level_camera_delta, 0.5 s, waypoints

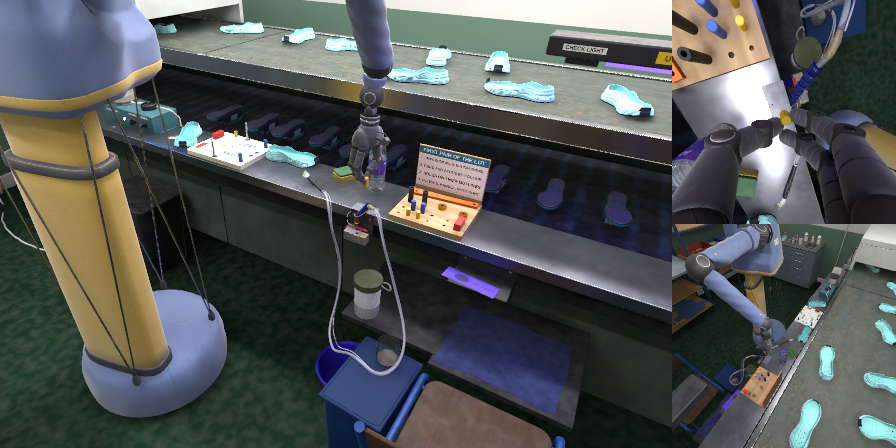R 102 685 1327, -4 100 -5, -79 -6 -61, 0, tips 0 -12 176, 15 16 178, -15 4 176. Base. Camera 1562, 0 55 83, 100 -1 0

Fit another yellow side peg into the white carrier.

R370500580499501501500t500505498i500493497m500500500 B500500500
